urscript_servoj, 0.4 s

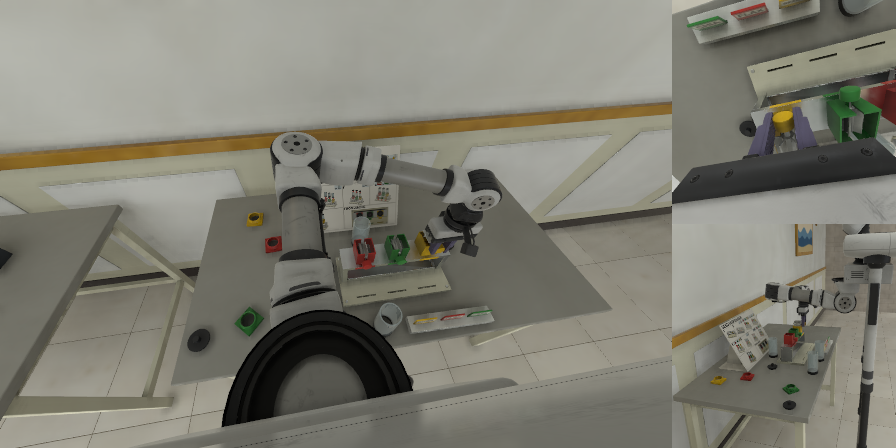R joints -7 97 96 115 86 82 -108, 527 -342 174, 0 -1 -100, 0 100 -1, 25. Torso joints 674. Base. Head -8 52. Camera 244 -11 709, 61 -9 -79, -15 -99 0
servoj([-0.1255, 1.6951, 1.6707, 2.0126, 1.5069, 1.4234, -1.8797])
rq_move(196)
set_torso([0.674])
set_base([0.000, 0.000, 0.0000])
set_head([-0.1473, 0.9106])

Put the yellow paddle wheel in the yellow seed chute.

servoj([-0.1171, 1.6624, 1.7234, 2.0082, 1.5590, 1.3896, -1.8867])
rq_move(219)
